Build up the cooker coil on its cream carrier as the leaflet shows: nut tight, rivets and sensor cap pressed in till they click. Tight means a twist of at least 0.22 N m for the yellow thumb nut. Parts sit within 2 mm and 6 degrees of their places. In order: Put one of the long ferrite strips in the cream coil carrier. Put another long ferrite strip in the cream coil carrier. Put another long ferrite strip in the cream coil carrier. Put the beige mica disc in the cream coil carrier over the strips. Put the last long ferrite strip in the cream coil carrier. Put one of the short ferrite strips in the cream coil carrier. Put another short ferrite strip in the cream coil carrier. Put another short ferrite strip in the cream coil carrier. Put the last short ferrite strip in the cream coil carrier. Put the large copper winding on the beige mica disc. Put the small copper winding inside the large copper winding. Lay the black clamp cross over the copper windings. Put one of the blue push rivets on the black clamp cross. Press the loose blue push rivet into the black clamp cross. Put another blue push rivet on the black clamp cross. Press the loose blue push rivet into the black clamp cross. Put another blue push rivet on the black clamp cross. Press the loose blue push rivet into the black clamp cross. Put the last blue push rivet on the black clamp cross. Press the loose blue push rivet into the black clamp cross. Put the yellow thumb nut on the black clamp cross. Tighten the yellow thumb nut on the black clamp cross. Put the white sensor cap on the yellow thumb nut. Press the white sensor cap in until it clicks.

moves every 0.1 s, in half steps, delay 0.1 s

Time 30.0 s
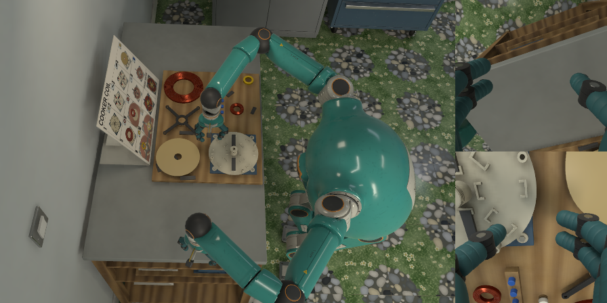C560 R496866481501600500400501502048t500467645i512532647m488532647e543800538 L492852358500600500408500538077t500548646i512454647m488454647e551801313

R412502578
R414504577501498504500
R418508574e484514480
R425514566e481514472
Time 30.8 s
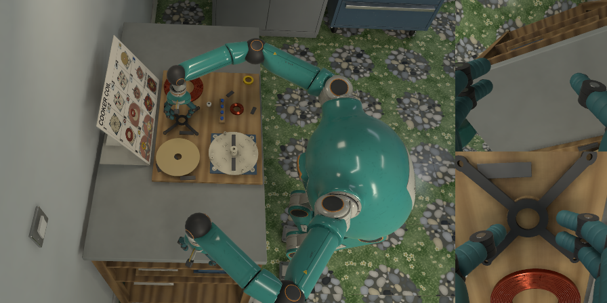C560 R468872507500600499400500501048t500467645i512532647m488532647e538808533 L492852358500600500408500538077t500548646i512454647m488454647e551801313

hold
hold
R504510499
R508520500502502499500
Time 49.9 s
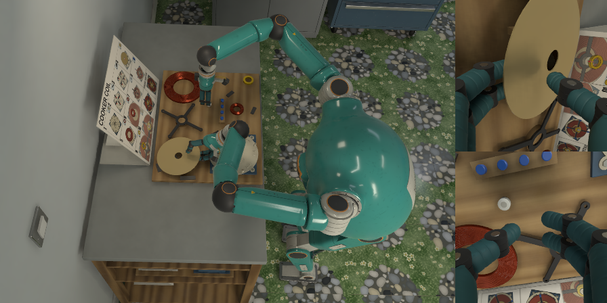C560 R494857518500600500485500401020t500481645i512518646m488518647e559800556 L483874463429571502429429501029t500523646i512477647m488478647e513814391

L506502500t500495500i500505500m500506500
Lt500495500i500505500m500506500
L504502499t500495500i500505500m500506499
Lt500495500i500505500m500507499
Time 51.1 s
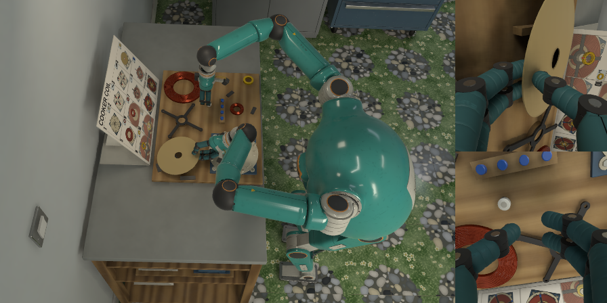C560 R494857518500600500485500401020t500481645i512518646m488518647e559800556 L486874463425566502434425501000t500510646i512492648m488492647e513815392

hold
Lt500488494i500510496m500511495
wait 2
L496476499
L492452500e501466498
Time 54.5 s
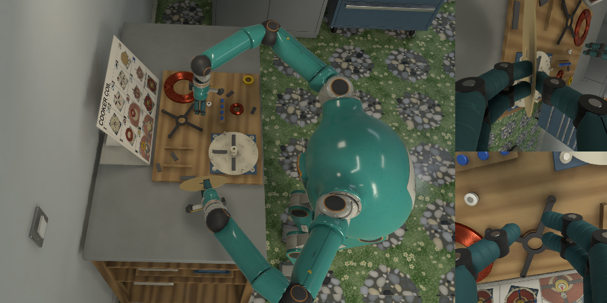C560 R489855502500600500483500401020t500481645i512518646m488518647e549800547 L497842409486565574488424564000t500508645i512494646m488494646e556799310

R466486404500502500500e452492420 L517502451500538500500
R466488404500504500500e457494417 L515504452500538500500
R466488406e462494413 L513506459502538499500
R467486410501502502500 L511506466502538499500
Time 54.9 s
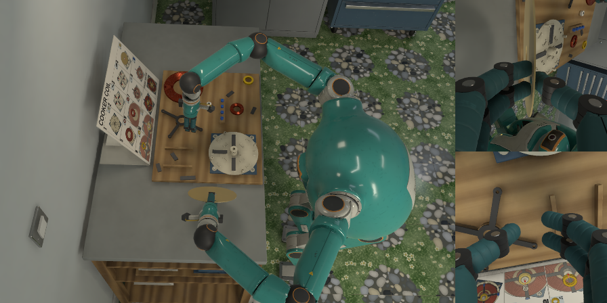C560 R481852481501600500481500402020t500481645i512518646m488518647e538799529 L501843397508565576506424565000t500508645i512494646m488494646e557800309

R474488424501502502500 L507508473500536500500
R481494443 L505510482500534500500
R489496470498502501500 L502508493500520500500
L500502500500506500500
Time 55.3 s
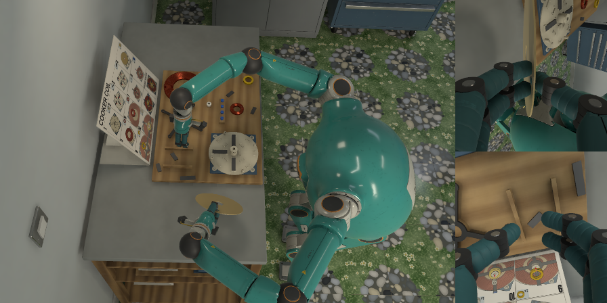C560 R475850464501600500480501402020t500481645i512518646m488518647e532799511 L503845391528564571524423560000t500508645i512494646m488494646e551803312

hold
hold
R502518485500492500500 L500500500
R506538469498486501500
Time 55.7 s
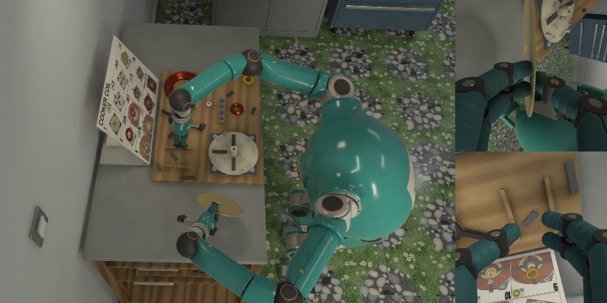C560 R475850463501600500479500402020t500481645i512518646m488518647e532799510 L503845391530564571525423559000t500508645i512494646m488494646e550803313

R509558454498484501500
R510570443498484501500
R511576436498484501500e492536465
R510572441496484501500e492534465
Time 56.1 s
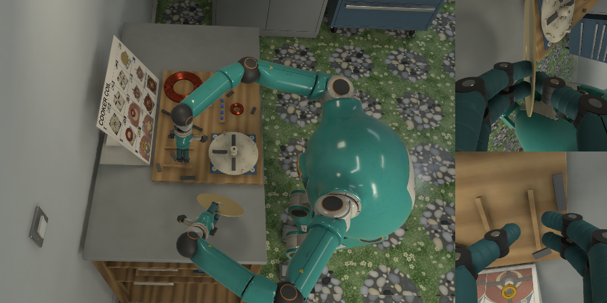C560 R476861453501600499490499400020t500481645i512518646m488518647e530805506 L503845391530564571525423559000t500508645i512494646m488494646e550803312

R509558458496482501500e496530478
R506546477498484501500
R502524491498490501500
R501508498
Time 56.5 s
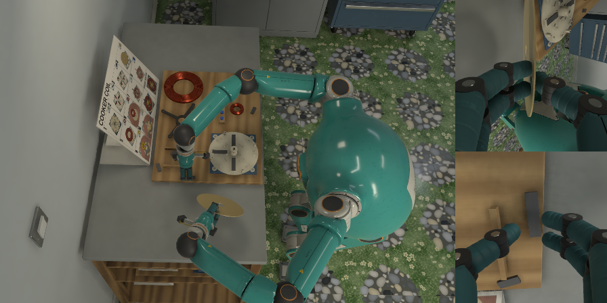C560 R478875444500600497503497400020t500481645i512518646m488518647e529812500 L503845391530564571525423559000t500508645i512494646m488494646e550803312

hold
hold
R498504501
R500508500500498500500t500505499i500497499m500496499
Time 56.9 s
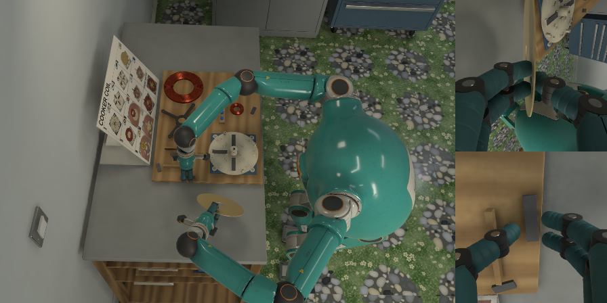C560 R478876443500600496505496400020t500481645i512518646m488518647e529813500 L503845391530564571525423559000t500508645i512494646m488494646e550803312

R500510500t500502500i500498500m500498500
R500510500500498500500t500506498i500495499m500495499
R500518500t500499500i500500501m500500501
R502522499
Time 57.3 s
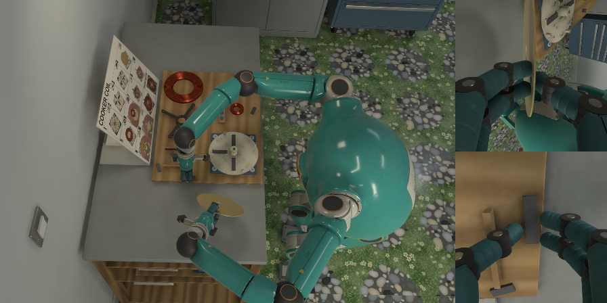C560 R478878443500600496506496400015t500484645i512516646m488516646e529814500 L503845391530564571525423559000t500508645i512494646m488494646e550803312

R502514499t500498501m500501500
R500504500
hold
Rt500499501
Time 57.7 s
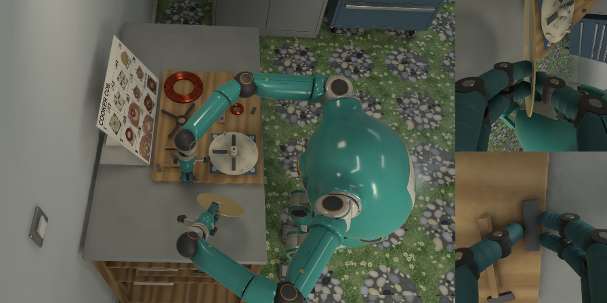C560 R478881443500600497506497400015t500484645i512516647m488516646e529815500 L503845391530564571525423559000t500508645i512494646m488494646e550803312

Rt500503501i500495500m500496501 Lt500486493i500506498
Rt500504501i500494500
Rt500505500m500495500
Rt500506500i500494500m500494500
Rt500507499i500494499m500494499
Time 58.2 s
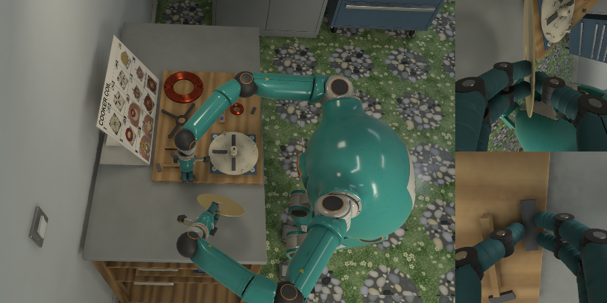C560 R478880444500600497506497400009t500486646i512511647m488512647e529815500 L503845391530564571525423559000t500508645i512494646m488494646e550803313

Rt500503499i500498499m500498499
Rt500506497i500496498m500496498
Rt500507497
Rt500508497i500495498m500495498
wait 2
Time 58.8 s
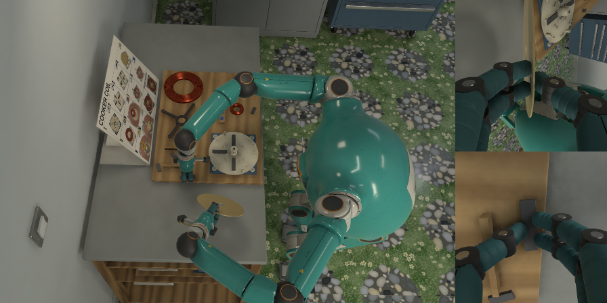C560 R478880443500600497506497400005t500488646i512509646m488510647e529815500 L503845391530564571525423559000t500508645i512494646m488494646e550803312

hold
Rt500504498i500496498m500496498
hold
Rt500506497i500495498m500495498
hold
R500502500
R500498500
R500490500
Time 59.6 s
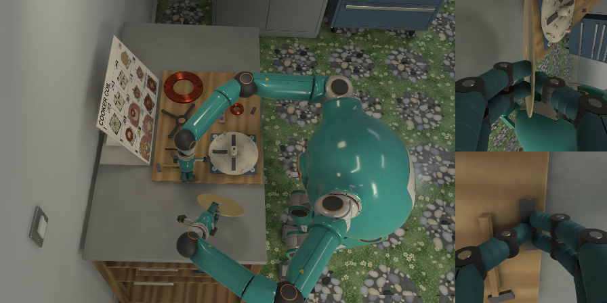C560 R478880443500600496506496400000t500492644i512507646m488508646e529815500 L503845391530564571525423559000t500508645i512494646m488494646e550803312

R502478501
R517456510
R539438518502502499500
R570446534502504499500e514452571
